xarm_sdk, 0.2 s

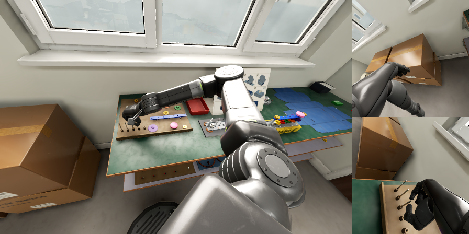R 530 -218 59, 8 3 -100, 95 31 9, 4, tips 18 33 107, 18 61 108, 6 43 74, -10 40 66, -22 39 59. L 452 242 247, 0 0 -100, -100 0 0, 96, tips 15 12 123, 21 -106 124, 4 -106 125, -13 -107 122, -28 -104 102. Base. Head -46 41. Camera 122 -60 560, 42 -54 -73, -71 -70 10
right.set_servo_cartesian([529.9, -217.6, 59.3, 175.1, 0.0, 108.0])
right.set_gripper_position(37)
right.move_thumb(18.0, 32.7, 106.7)
right.move_index(18.1, 60.8, 108.1)
right.move_middle(6.5, 43.1, 73.8)
right.move_ring(-9.8, 40.2, 65.7)
right.move_little(-21.5, 38.9, 59.1)
left.set_servo_cartesian([451.7, 242.1, 247.4, 179.9, 0.0, -90.0])
left.set_gripper_position(850)
left.move_thumb(15.0, 12.0, 123.1)
left.move_index(21.1, -105.7, 124.2)
left.move_middle(4.0, -106.2, 125.3)
left.move_ring(-12.6, -106.9, 121.5)
left.move_little(-28.2, -104.4, 102.2)
base.move(0.0, 0.0, 0.0)
head.move(-45.7, 41.3)

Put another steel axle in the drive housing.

right.set_servo_cartesian([529.2, -214.5, 59.1, 175.1, 0.0, 108.1])
right.set_gripper_position(38)
right.move_thumb(18.0, 32.8, 106.7)
right.move_index(18.8, 60.7, 108.2)
right.move_middle(6.4, 43.2, 73.5)
right.move_ring(-9.9, 40.2, 65.9)
right.move_little(-21.0, 38.9, 58.9)
left.set_servo_cartesian([451.6, 242.1, 247.5, 179.9, 0.0, -90.0])
